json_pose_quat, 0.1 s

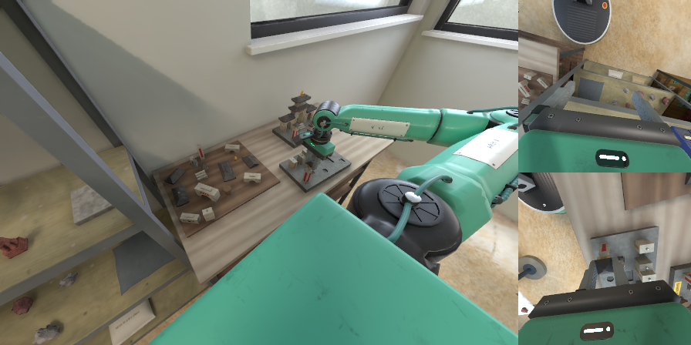R 338 -524 986, 0 0 -100, 99 -14 0, 29. L 316 279 1222, 0 0 -100, 0 100 0, 110. Base. Head -41 48. Camera 112 -53 1472, 50 -44 -75, -66 -75 0
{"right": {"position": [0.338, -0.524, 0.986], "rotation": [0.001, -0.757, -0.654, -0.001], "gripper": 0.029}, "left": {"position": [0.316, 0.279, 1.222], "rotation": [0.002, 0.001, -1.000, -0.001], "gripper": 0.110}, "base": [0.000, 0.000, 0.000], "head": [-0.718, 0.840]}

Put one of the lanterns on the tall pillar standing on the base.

{"right": {"position": [0.338, -0.524, 0.984], "gripper": 0.000}}
